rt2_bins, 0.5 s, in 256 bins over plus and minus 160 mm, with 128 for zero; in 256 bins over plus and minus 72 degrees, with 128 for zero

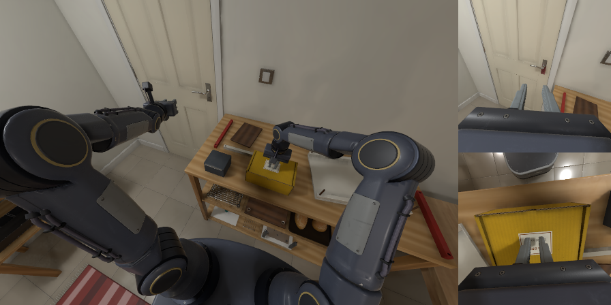R 539 -77 985, 4 -1 -100, 15 99 0, 16. L 575 420 1235, 94 23 -27, 24 -97 0, 30. Base. Head 14 48. Camera 49 20 1586, 65 16 -75, 25 -97 0

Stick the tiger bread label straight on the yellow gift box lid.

0 128 128 113 128 128 128 218 128 128 128 128 128 128 185 128 128 128 128 128
